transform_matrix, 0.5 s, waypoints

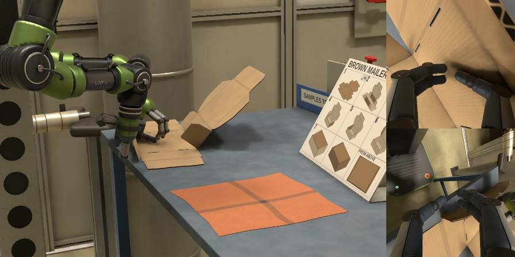R 179 -57 42, -2 66 -75, 21 74 64, 18, tips 0 -16 143, 12 19 146, -12 19 146. L 333 82 12, 30 -45 -84, -46 70 -54, 13, tips 0 16 130, 12 -14 130, -12 -14 131. Base. Camera -243 -1759 536, 34 91 -25, 93 -36 -4
right matrix: -0.977 0.212 -0.024 0.179 0.143 0.735 0.663 -0.057 0.159 0.644 -0.748 0.042; gripper: 0.018; thumb: 0.000 -0.016 0.143; index: 0.012 0.019 0.146; middle: -0.012 0.019 0.146
left matrix: -0.834 -0.462 0.301 0.333 -0.552 0.700 -0.453 0.082 -0.002 -0.544 -0.839 0.012; gripper: 0.013; thumb: 0.000 0.016 0.130; index: 0.012 -0.014 0.130; middle: -0.012 -0.014 0.131
base: 0.000 0.000 0.000

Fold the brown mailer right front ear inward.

right matrix: -0.977 0.213 -0.024 0.180 0.144 0.734 0.663 -0.054 0.159 0.645 -0.748 0.038; gripper: 0.024; thumb: 0.000 -0.021 0.145; index: 0.012 0.020 0.147; middle: -0.012 0.020 0.147
left matrix: -0.834 -0.463 0.300 0.332 -0.552 0.698 -0.456 0.081 0.002 -0.546 -0.838 0.008; gripper: 0.021; thumb: 0.000 0.023 0.134; index: 0.012 -0.015 0.130; middle: -0.012 -0.015 0.131
